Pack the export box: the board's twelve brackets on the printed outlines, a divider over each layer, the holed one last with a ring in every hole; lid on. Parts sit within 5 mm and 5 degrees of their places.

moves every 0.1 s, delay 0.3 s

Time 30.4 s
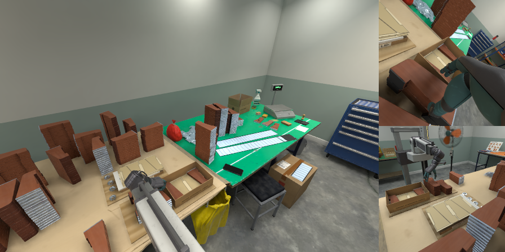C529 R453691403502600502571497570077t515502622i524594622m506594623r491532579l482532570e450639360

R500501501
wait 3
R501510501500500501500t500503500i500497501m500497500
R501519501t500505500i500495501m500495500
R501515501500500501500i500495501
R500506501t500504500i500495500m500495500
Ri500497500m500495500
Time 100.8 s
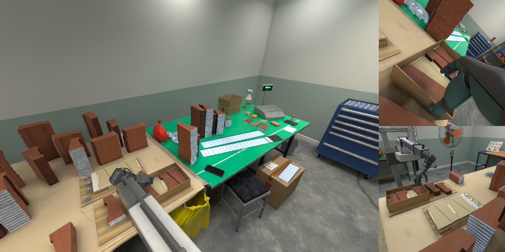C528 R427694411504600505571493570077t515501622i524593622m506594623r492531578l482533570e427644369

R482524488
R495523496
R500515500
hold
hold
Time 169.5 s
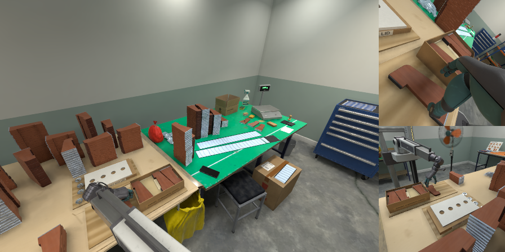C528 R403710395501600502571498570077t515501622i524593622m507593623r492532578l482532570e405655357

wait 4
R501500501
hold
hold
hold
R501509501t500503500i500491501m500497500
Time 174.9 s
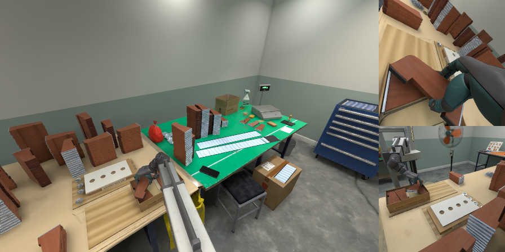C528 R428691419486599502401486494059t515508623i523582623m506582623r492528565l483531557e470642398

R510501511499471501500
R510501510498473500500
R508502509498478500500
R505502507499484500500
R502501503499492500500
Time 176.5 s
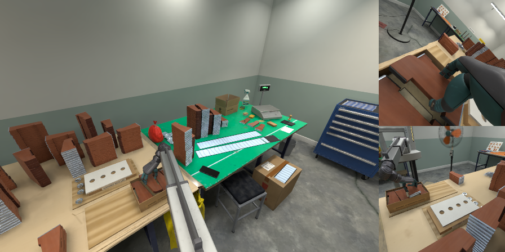C528 R435695426486598489431483430059t515509623i524582623m506583623r492528564l483531557e466648430

hold
hold
hold
hold
R500500501t501524495i499485499m500485497r500500499
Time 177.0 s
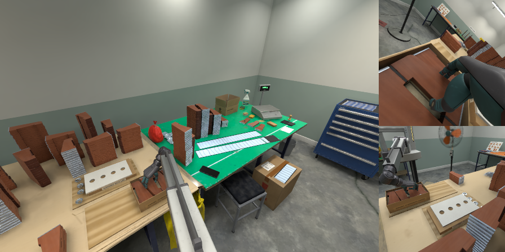C528 R435702426486598489431483430059t515509623i524583623m506583623r492529564l483531556e466654430

R499500500500499500500t500508499i500495500m500495499l500500501
Rt500499500i500501500m500501500r499500500l499500500
Rr499500500l501500500
R499499500i500501500m500501500r500501500l501500500
R499497500t500500499r501500500
R499491499t500497500i500503500m500503500
R498484499t500494500i500507500m500506500r500500503l500500502
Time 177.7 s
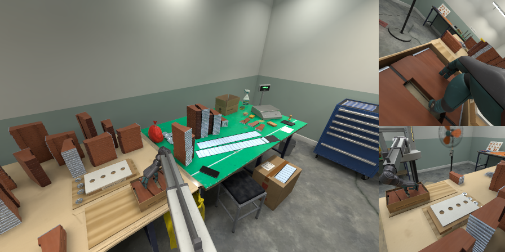C528 R435702426486598489432483429063t515507623i524584623m506585623r492529564l482531556e465654430

R497477498t500497500i500505500m500504500r499499506l500501506
R496476498500501500500t500500499r499501509l500501510
R497484499l500500506
Rt500501500r500502505l500500506
Rr500501503l500501506
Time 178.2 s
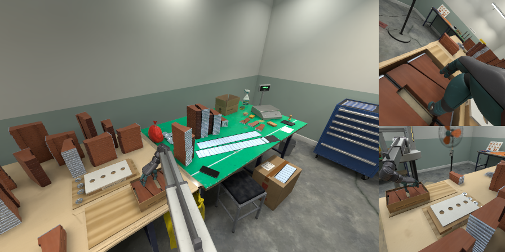C528 R434694425486598489432483429072t515503623i524590623m506590623r492528569l483531560e465648429

Rr500501503
Rt500501500
hold
Ri499500500
Rt500497500i498504499m499488498
Rt500491501i495509498m498467489
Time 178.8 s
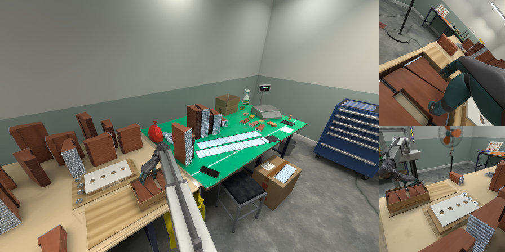C528 R434692425486598489431483430070t515505622i524590623m506590623r492531578l482532570e464645429

R500500500t500487500i494511497m499456475
Rt500489500i494509497m501463470
Rt500494499m501482481
Rm501494492
Rm501497493
Rt500499500
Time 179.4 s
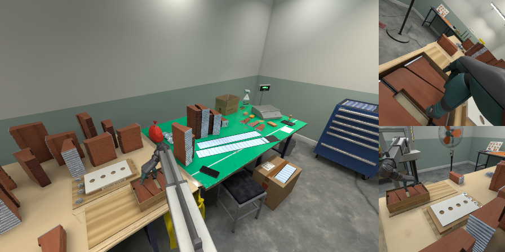C528 R434692425486598489431483430065t515492623i517602619m505541596r492531578l482532570e465645429

R493501500501501499500t500503500i500497501m500498496
R480502498501502498500t500507500i500494502
R468503497502504496500t500510500i499491503
R458504496503505495500t500510499i499490502
R452504495503506495500t500510496i500490497
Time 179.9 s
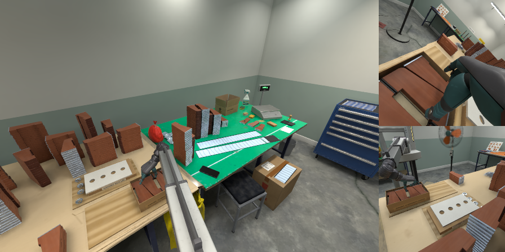C528 R432692425487599490431483430064t515491622i516603619m506537587r492531578l482532570e463645428

R449504495503506496500t500511489i500491493
R450504495503506496500t500510487
R453504496504506496500t500502496i500496493
R461504497503505497500t500502496i500496493
R470503497502504498500t500503498i500498500m500500499
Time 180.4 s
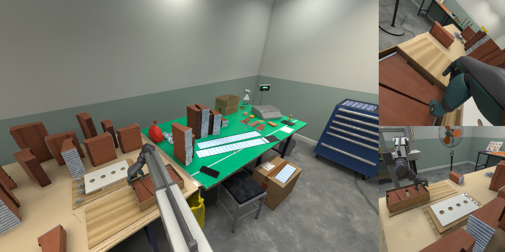C528 R410694422495600495423493436039t515508617i515587618m506536587r492531578l482532570e442644423

R481501498502502499500t500510496i501492501m500499497r500499497l501500498
R492500499t500501500i500499500m500500499r499500500l500500501
R499500500500500500500t500504500i501494497m500499499r500500498l500500499
Rt500496499i500503496m500500502r500501501l500501502
hold
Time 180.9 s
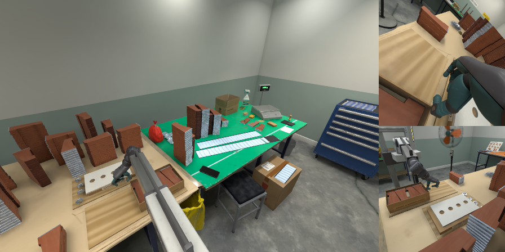C528 R391696420501600500418501442024t515518608i515578613m506536585r492531577l482532569e424644418

Rm500501501r500500501 B503500500
Rl500500501 B511501500
B523503500
B534504500
R497502502 B543504500
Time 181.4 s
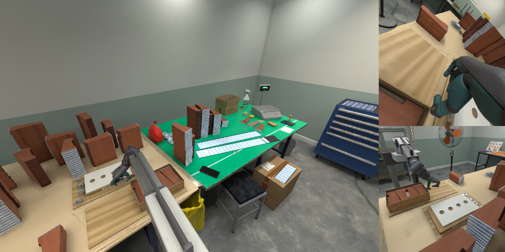C528 R391695421500600500418500442029t515515607i516581608m506536587r491532579l482532570e423644420

B550505500
B555506500
B556506499
B554506499
B550505500
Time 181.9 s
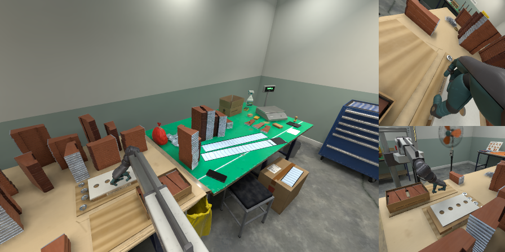C529 R387699425500600500417500444029t515515607i516581608m506537587r491531579l482532570e421648423

B543505500
B533504500
B522502500
B511501500
hold
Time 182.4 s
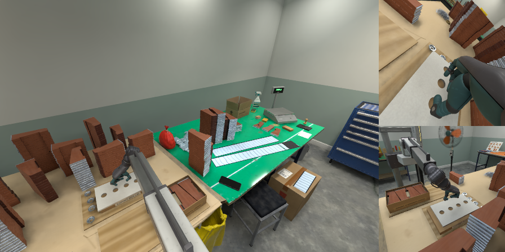C528 R390701425501600500418501443029t515515607i516581608m506537587r491531579l482532570e422648423

hold
hold
hold
R499517500
R499532500
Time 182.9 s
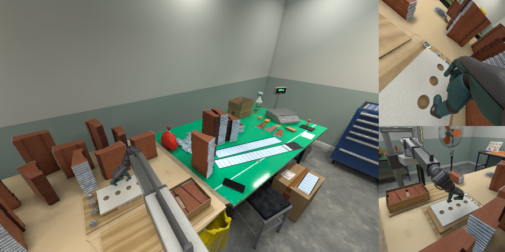C529 R396695419501600500418500443029t515515607i516581608m506537587r491531579l482532570e429643417

R499535500
R499529500
R500517500
R501505500
hold
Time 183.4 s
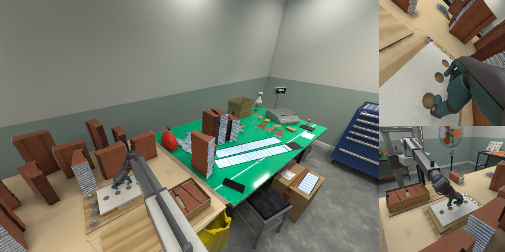C529 R395706419501600500418500443029t515515607i516581608m506537587r491531579l482532570e428653417

R500500500
R499501500t501502499i501499497
R499506500t501505498i501495497
R499512500t501505498
R499510500t501504498i501496499
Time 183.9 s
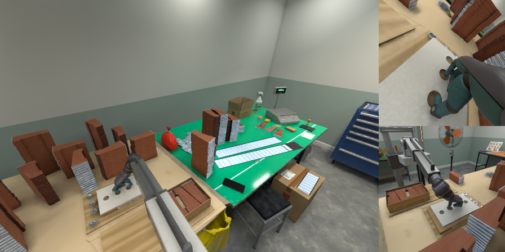C529 R395711419501600500418500443029t515515607i516581608m506537587r491531579l482532570e428657417

Rt501504498i501495500
R500504501t501504499i500495500
R501503501t500499500i500495500
R501503501t500499500i500495500
Ri501495500
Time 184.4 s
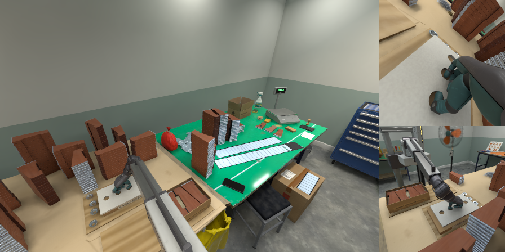C529 R394714419501600500418501443020t516521605i517575605m506537587r491531579l482532570e427660417

Ri500495499
Rt500502500i500499499r500500499
Rt500504499i500497498m500499498r500499497l501500498
R500501501t501507498i501494497m500498496r500499496l502499496
R500498501i501493497m500498496r500499496
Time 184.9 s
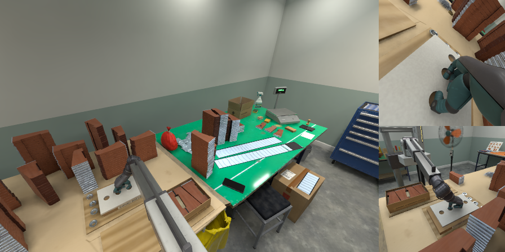C529 R394714419501600501418502443016t517522605i517569605m506537587r491531579l482532570e427660417

R500493501t500506498m500498496r500499496l502499496
R500481500m500498496r500499496l501499496
R501469500m500499496r500499496l501499496
R507460499m500499496r500499496l501499496
R517456496m501499496r500499496l501500497
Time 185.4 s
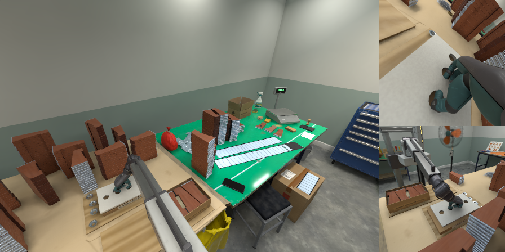C529 R394710419501600500418501443013t517523605i517569605m506534581r492530573l483531564e428656417

R534471491m501499496r500499496l500500497
R550490487m500499496r500499496
R558499486m500499496r500499496l500501498
R558501486
R558502486500499500500m500500497r500500497
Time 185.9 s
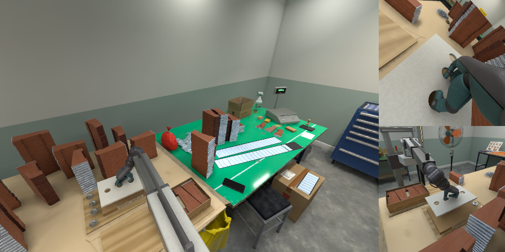C529 R409694415500600500418500443012t517523605i517569605m507532575r492528568l483530559e441642412

R558502485
R558502485
R558502486
R558502486
R558502485
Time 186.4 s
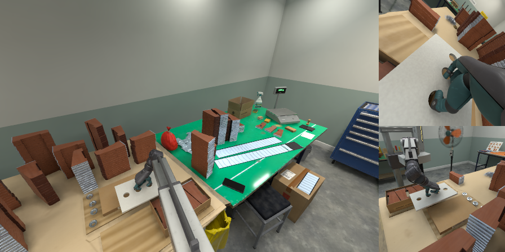C529 R441695407499600501418500443012t517523605i517569605m507532571r492528565l483531557e470642403

R558502486
R557502486
R556502486
R553502487500499499500
R541503490
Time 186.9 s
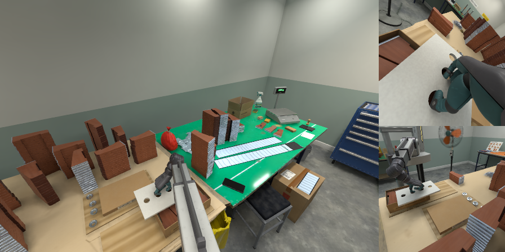C529 R472695399499600501418500443012t517523605i517569605m507532570r492528565l483531557e497642393

R527504494
R514504498
R504502500
hold
hold
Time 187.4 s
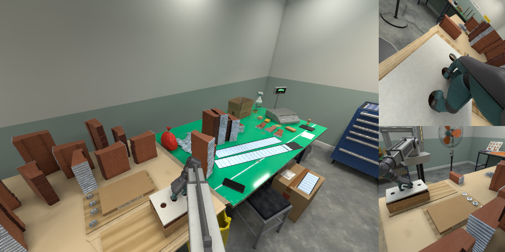C529 R492697395500600501418500442012t517523605i517569605m507532570r492528565l483531557e513643388

hold
hold
hold
R498500500
hold
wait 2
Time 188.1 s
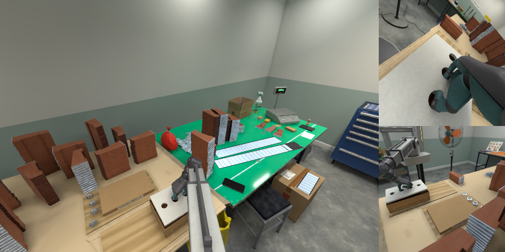C529 R492697395500600501418501442012t517523605i517569605m507532570r492528565l483531557e513643389

R500504501500500496500
R500508501500500493500
R499510501
R499511501
R500513501
R500513500
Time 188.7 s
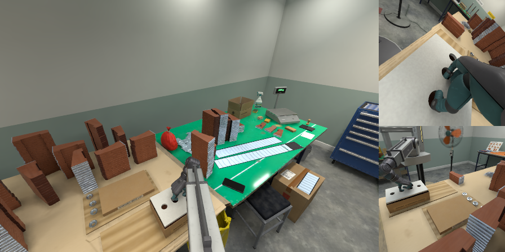C529 R492699395506600501419506442012t517523605i517569605m507532570r492528565l483531557e511645389

R500508500
hold
R499500501
hold
Rt499505498i501495499
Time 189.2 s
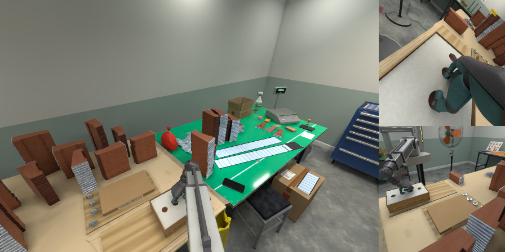C529 R492705395506600501419506442012t517523605i517569605m507532570r492528565l483531557e511649389

Rt500502499i500498499r500500499
R499500500500501500500t500499500i500501500r500500499
Rr499500500
R500499501t500498500r499500500
R500496501500499499500i500501499r500500499
R500492500t500497501i500503500r501500500
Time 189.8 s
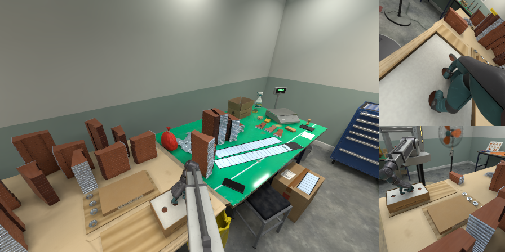C529 R492705395506600501418506443013t517523605i517571605m507532570r492528565l483531557e511649389

R499483500500499500500t499495502i499507500m500501505r500500503l500500503
R499476501t499497501m500502509r500501505l499500505
R499483501m499503512r499501505l499501509
Rr499503506l500501506
Rm500502507r499502505
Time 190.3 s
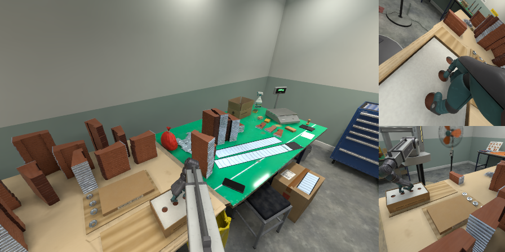C529 R492698395507600501419506442022t516518607i517577605m507533575r492528569l483531560e511643389

Rm500502504r500502504l500501502
Rl500500502
Rt501498503i500504505m500502505r500500501l500500504
Rt501491509i502512512m499513520
Rt501482513i504520513m498536533r500500501
Rt498478511i506520508m500556530l500501502
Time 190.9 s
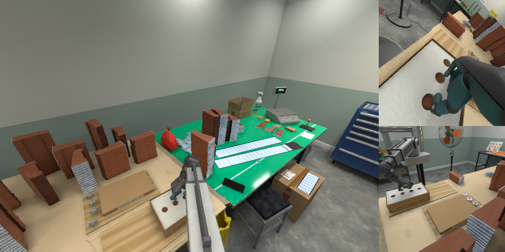C529 R492696395507600501419506442025t516518607i516578605m506536586r491531576l482532567e510642389

Rt499482506i505510503m501548516
Ri504504500m501534503
Ri502502499
Rt499498500
R497500500t499503500i500498501m500498500
